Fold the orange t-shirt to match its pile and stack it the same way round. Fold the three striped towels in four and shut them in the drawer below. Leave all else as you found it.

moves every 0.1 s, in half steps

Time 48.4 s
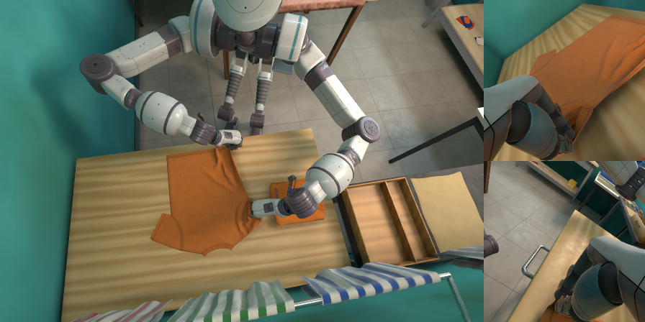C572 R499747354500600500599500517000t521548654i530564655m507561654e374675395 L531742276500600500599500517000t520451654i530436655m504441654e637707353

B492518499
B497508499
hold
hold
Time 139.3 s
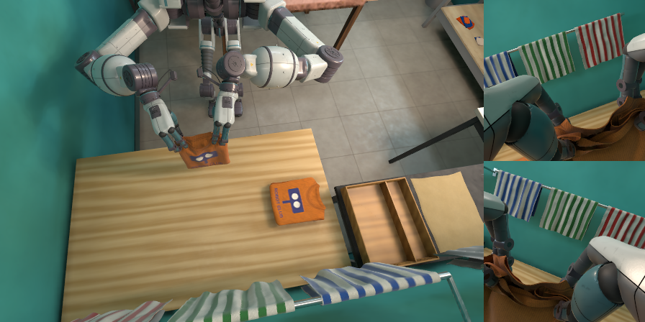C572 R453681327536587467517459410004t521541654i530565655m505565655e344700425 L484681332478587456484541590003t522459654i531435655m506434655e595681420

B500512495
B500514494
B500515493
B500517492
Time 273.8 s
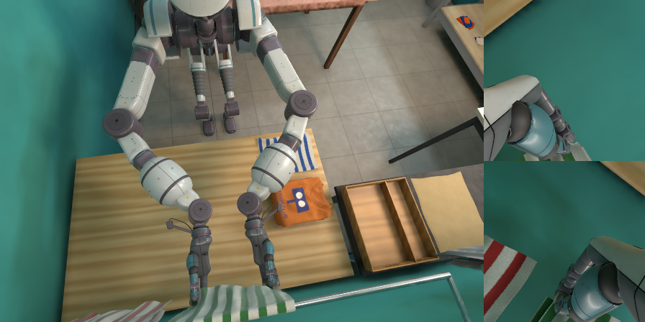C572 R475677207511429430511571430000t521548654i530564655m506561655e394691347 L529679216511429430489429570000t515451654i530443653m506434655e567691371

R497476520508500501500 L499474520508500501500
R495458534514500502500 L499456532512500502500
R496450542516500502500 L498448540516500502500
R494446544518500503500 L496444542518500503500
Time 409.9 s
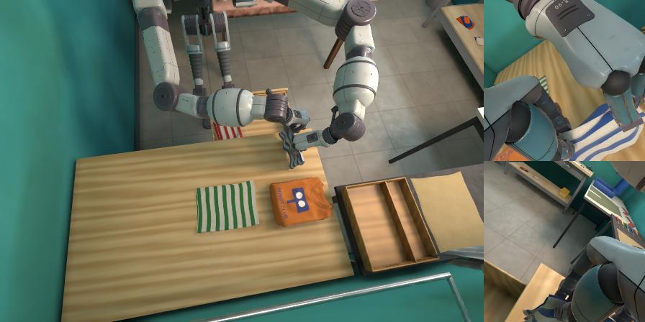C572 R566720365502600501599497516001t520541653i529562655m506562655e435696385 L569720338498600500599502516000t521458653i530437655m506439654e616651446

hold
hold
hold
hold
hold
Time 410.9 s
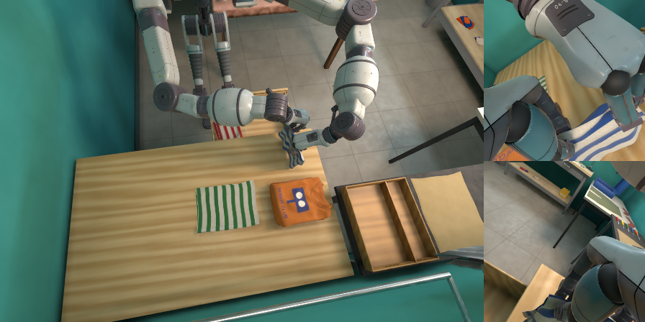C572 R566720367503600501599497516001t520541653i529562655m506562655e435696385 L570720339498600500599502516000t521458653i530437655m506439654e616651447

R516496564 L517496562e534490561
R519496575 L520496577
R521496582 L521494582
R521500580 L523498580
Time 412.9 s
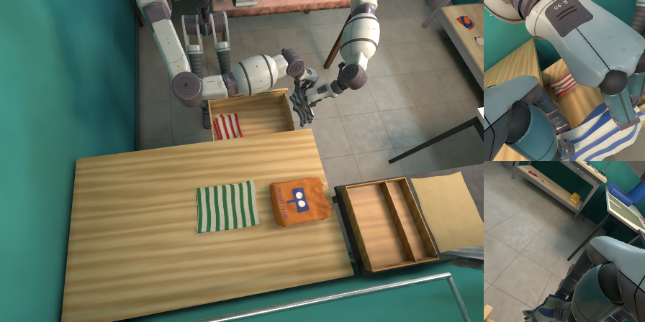C572 R588736431502600501599498516001t520541653i529562655m506562655e454685387 L592736403498600500599502516000t521457653i530437655m506439654e634652510

R494562500e489538509 L494564500
R486560498e482534505 L488558498
R480548496e476528503 L480546496
R474538496501502498500e469522499 L474534496499500496500
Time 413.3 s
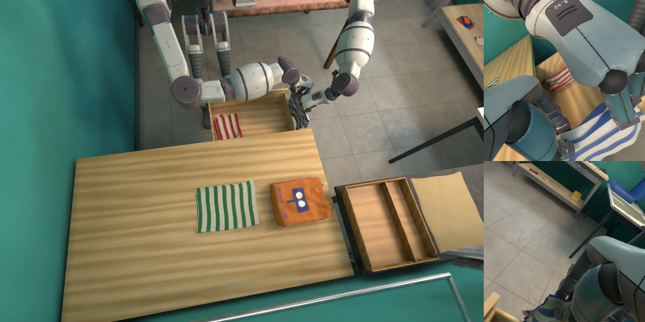C572 R585747430502600500599498516001t520541653i529562655m506562655e451692388 L589747403498600500599502516000t521457653i530437655m506439654e634654506

R462526495 L462524495500500494500
R449520495501500496500 L450520493500500494500
R444514491 L442514491500500494500
R444518491501500496500 L444516491500500492500
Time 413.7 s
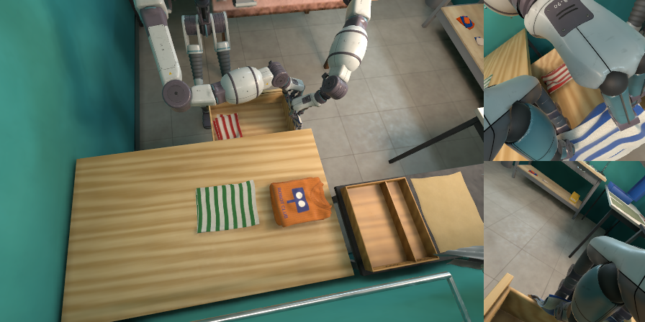C572 R575751429505600501599495515001t520541653i529562655m506562655e441696387 L580751401503600500599497516000t521458653i530437655m506439654e634655502

R452522493502500494500 L450522491501500490500
R459530496500500492500 L460530494501500490500
R466536496501500490500 L466534494501500490500
R468542496501500490500t503516496 L470538497502500488500e495504463
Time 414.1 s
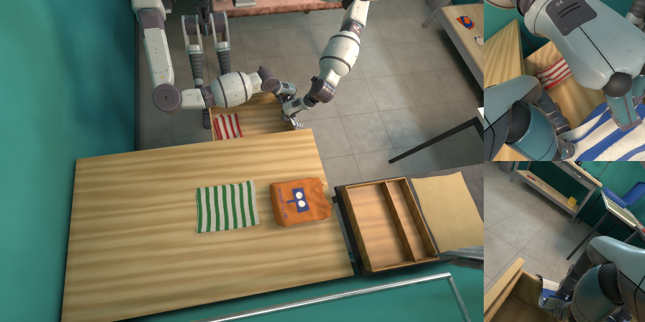C572 R568757427511599501598489515001t520541653i529562655m506563655e429702386 L572757400511599502598489516000t521458653i530437655m506439654e633656495

R470544495504500489500 L472542496502500488500e494500458
R474544496504500489500 L475542494502500488500e493504460
R476544497502500488500i500489496 L476542495502500488500
R480544498502500488500 L478544497502500488500
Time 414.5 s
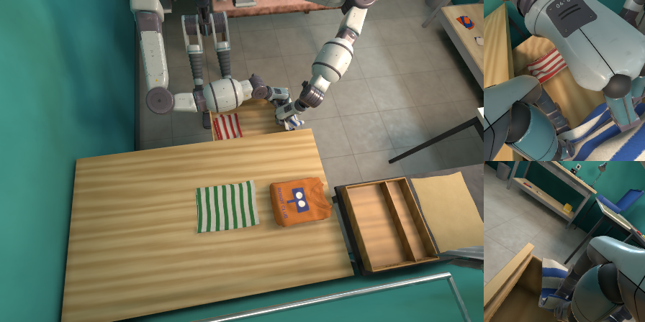C572 R563765427519598503597481515001t520541653i529563655m506563655e419709389 L567766399519598504597480516000t521458653i530437655m506439654e632658487

R477544499502500486500t503516495e455532517 L478544497500502487500
R474546496502500486500e453530517 L476544497500502487500
R472544496502500486500t503517495 L472542496502500488500
R470542497504500487500 L468540494502500486500
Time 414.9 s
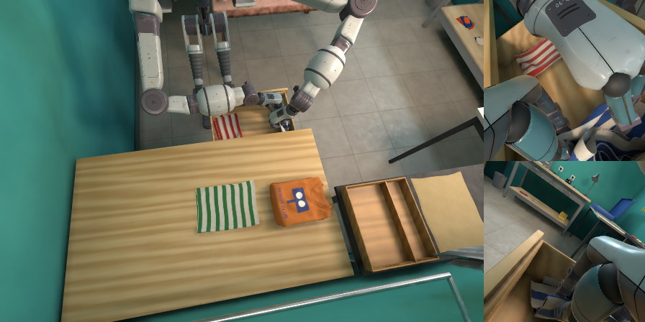C572 R558774426528596504595472515001t520541653i530562655m506563655e410716393 L562774399528596505595472515000t521458653i530437655m506439654e630660478

R466534496502500488500 L466532494502500488500i499512496
R461530496501500490500 L462528495501500490500e482506449
R458524495501500490500 L460522494501500490500
R456518493502500492500 L456516493500500492500
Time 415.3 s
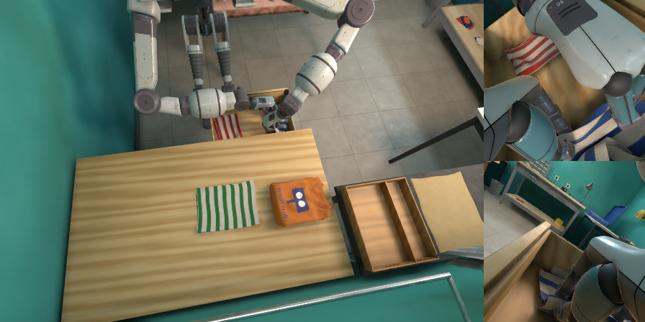C572 R551779425535593505592464515001t520541653i530562655m506563655e399720396 L555780398535594506592465515000t521458654i529438655m506439654e626662468

R460512494502500494500 L461510492500502494500
R470508495501500496500 L470506495
R484504499 L484504497499500497500
hold
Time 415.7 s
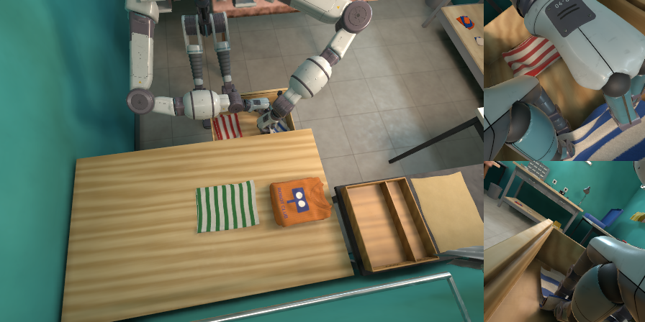C572 R546781424537593506591462514001t520541653i530562655m506563655e392720397 L550781397537593505591462515000t521458654i529438655m506439654e624664462

L500500500500500500500
hold
hold
R490500499 L490500497
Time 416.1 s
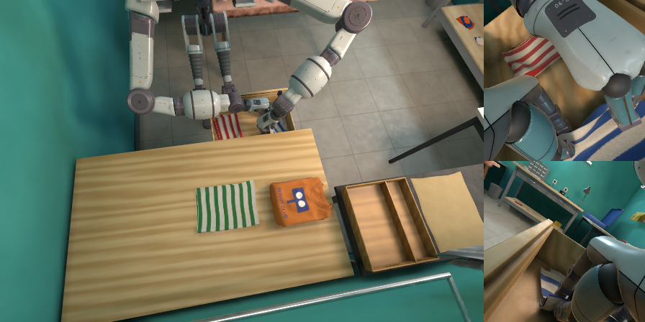C572 R546781424537593506592462514001t520541653i530563655m506563655e392720397 L550781397537593506591462515000t521458654i529438655m506439654e624664462

R478500497 L480500496
R466500496 L468500494
R460500494 L463500493
R458500495 L456500493e482504465
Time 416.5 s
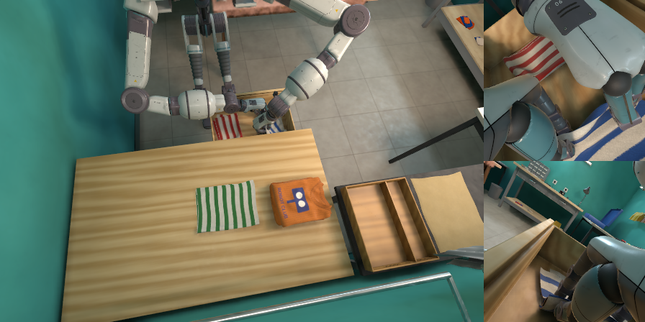C572 R539781423537593505591462514001t520541653i530562655m506563655e386718397 L543781396537593506591462515000t521458654i529438655m506439654e622665458

R456502495 L456500493e481500465
R458502495 L456500493
R458502495 L458500493
R458500495 L458500493
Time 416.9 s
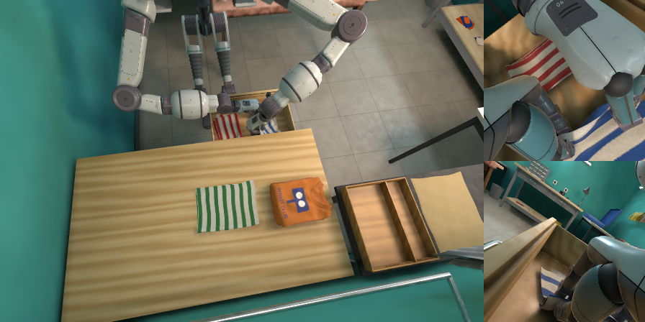C572 R530781422537593505592462514001t520541653i530562655m506563655e378715397 L534781394537593506591462515000t521458654i529438655m506439654e618666452

R456500493 L459498491
R456500493 L458500493
R458500493 L459500491
R466500496 L466500494
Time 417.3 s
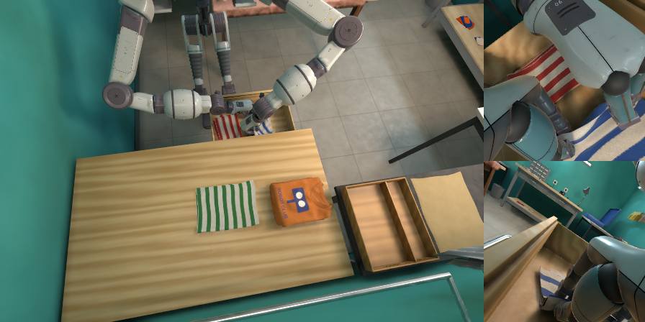C572 R522781420537593505592462514001t520541653i530562655m506563655e371711397 L526781393537593506591462515000t521458654i529438655m506439654e614668446

R475500499 L475500494e486502479
L488500498e491496487
R494500500
R500500500
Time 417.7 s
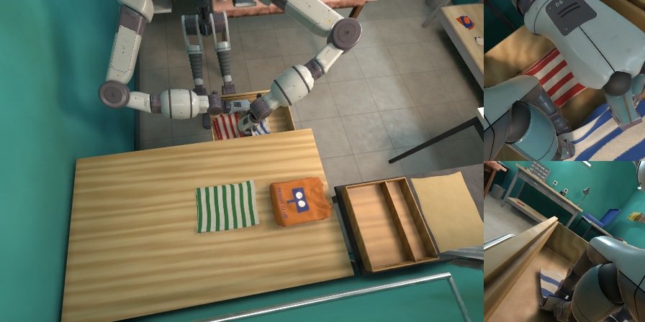C572 R519781420537593505591462514001t520541653i530562655m506563655e368709397 L524781392537593506591462515000t521458654i529438655m506439654e612668443

hold
hold
hold
R497498501t503516496 L496498499t501483495m500504498
R494494500t502510497i500497498m500500498 L492494498t501490497i500503499m500497500
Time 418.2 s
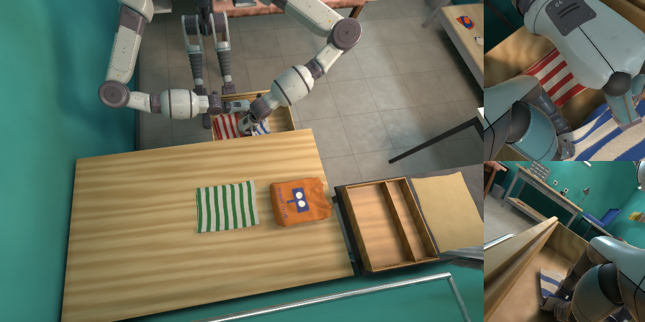C572 R519781420537593506592462514001t520541653i530563655m506563655e368708397 L523781392537593506592462515000t521458654i529438655m506439654e612668443

R490492499499500502500t502498499i500512501m500513500 L490490497499500502500t500502499i500487502m500486501
R486490498501500504500t501490500i500519501m500520500 L489488496499500504500t500510499i500479500m500477500
R488488498500500506500t501487501i500520501m500519500 L488488498499500504500t500513500i500478500
R490486499i500514499 L490488499500500506500i500484499m500488500
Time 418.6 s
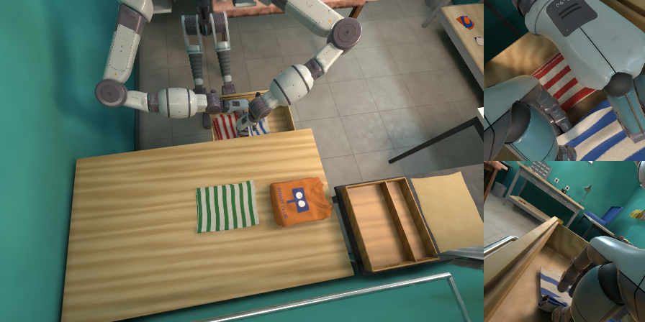C572 R517778420535594506593465514030t521532653i530582656m506583655e366706396 L521779392535593505592464515029t521467653i530418655m506417654e612667443

R492488498498500506500t500497500i500506499m500504500 L492490500500500506500t500504500i500493498
R490490497498500506500 L494490498500500506500t500501500i500499499
R494490498500500506500 L494492500498500506500
R494492500500500506500 L494492498498500506500
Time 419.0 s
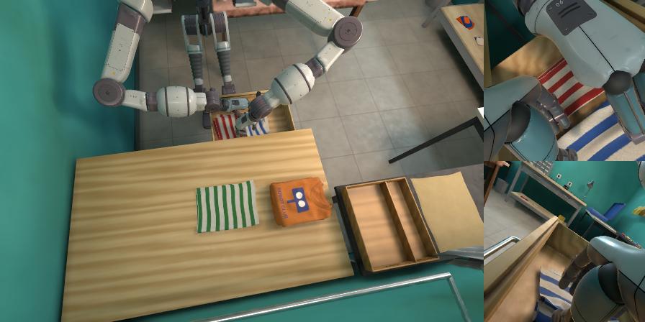C572 R515776419531595505594468515034t521531653i530586655m506586655e365704396 L519777392531595505594469515035t522470653i529415654m506415654e613667444

R496492501500500508500 L494492500498500508500
R496492499498500508500 L496492499500500508500
R496492499498500506500 L497494501500500506500
R498494499500500506500 L498494499500500506500
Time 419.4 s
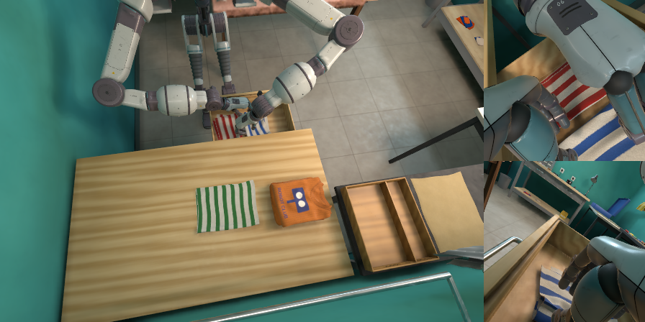C572 R514775419527596504595473515034t521531653i530586655m506585655e366703394 L518775392527596504595473515035t522470653i529415654m506415654e614667446

R498496499500500506500
L500498500499500504500
R500498500499500502500
hold
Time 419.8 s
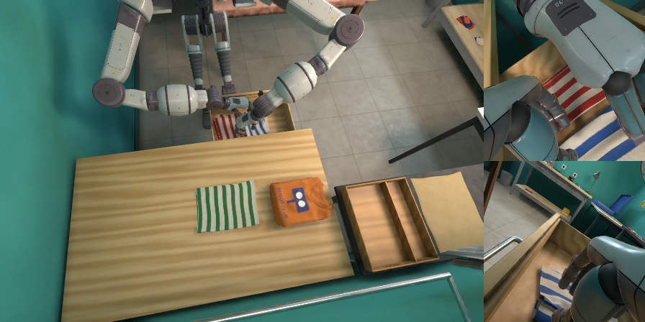C572 R514775419524597504596475515034t521531653i530586655m506585655e367702394 L518775391524597503596475515035t522470653i529415654m506415654e615667447

hold
hold
R500488500499500504500t500499500m500501500e505486489 L500486500501500504500t500502500i500498500m500498500
R500472500500500508500t500495500i500504500m500504500 L500470500500500508500t500505500i500494500m500494500
R500452500498500512500t500494500i500506500m500506500 L498452499498500512500t500509500i500491500m500491500
